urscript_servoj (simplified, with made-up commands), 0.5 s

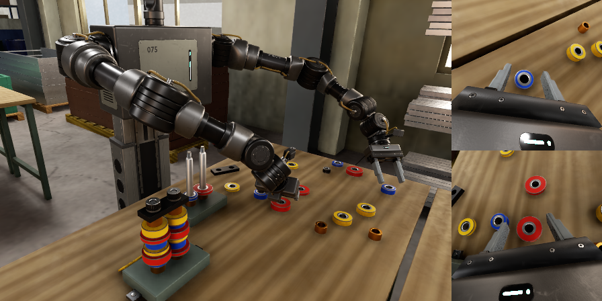R joints 83 0 -119 63 -21 38 -121, 526 117 50, -30 68 -67, 91 40 0, 78. L joints 74 51 -105 53 -16 28 -106, 708 473 50, 60 -45 -67, -59 -81 1, 62. Torso joints 757. Base. Camera 1010 -574 518, -67 64 -37, 68 73 2
right: servoj([1.4421, 0.0070, -2.0791, 1.1075, -0.3634, 0.6589, -2.1198])
right: rq_move(74)
left: servoj([1.2993, 0.8963, -1.8327, 0.9322, -0.2762, 0.4947, -1.8426])
left: rq_move(111)
set_torso([0.757])
set_base([0.000, 0.000, 0.0000])

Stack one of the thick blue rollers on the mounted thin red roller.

right: servoj([1.3900, -0.0177, -2.1057, 1.0375, -0.3433, 0.6752, -2.1494])
left: servoj([1.2995, 0.8966, -1.8329, 0.9333, -0.2763, 0.4935, -1.8429])
set_base([0.000, 0.000, -0.0001])
